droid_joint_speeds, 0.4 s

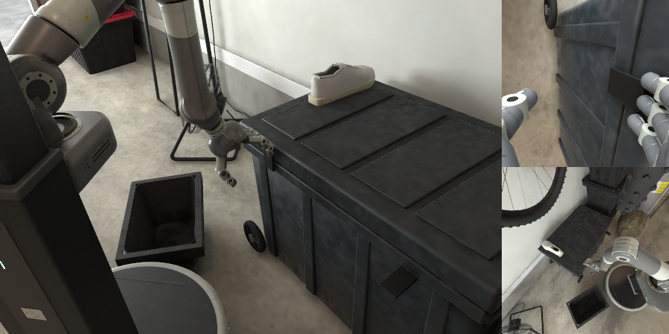R joints 30 55 -3 126 16 -32 14, 463 -293 547, 33 -32 -89, 63 -63 46, 126, tips 0 -73 176, 30 75 178, 0 77 178, -30 70 178. Torso joints 611. Camera -567 -595 1273, 79 23 -57, 20 -97 -10

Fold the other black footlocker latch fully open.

[-0.02, 0.02, 0.02, 0.12, 0.06, -0.16, 0.05, 0.26, 0.000, 0.000, 0.000, 0.000, -0.008, 0.001, 0.000, -0.011, 0.000, 0.000, 0.002, 0.000, 0.000]
